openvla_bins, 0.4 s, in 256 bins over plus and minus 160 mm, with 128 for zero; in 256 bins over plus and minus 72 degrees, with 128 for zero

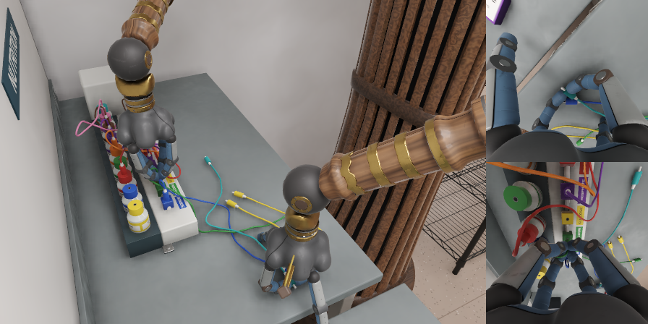R -206 24 893, 4 79 61, 94 18 -30, 0, tips 0 -8 178, 11 1 179, -2 10 178, -9 0 178. L 103 262 792, -1 77 64, -90 27 -34, 6, tips 0 12 161, 121 0 175, 1 -13 161, -135 -1 167. Base. Camera 1562, 1 -78 -63

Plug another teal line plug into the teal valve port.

128 130 129 128 128 128 0 128 123 131 134 128 133 128 134 133 122 128 134 128 128 128 128 128 128 0 128 128 128 128 128 128 128 128 128 128 128 128 128 128 128
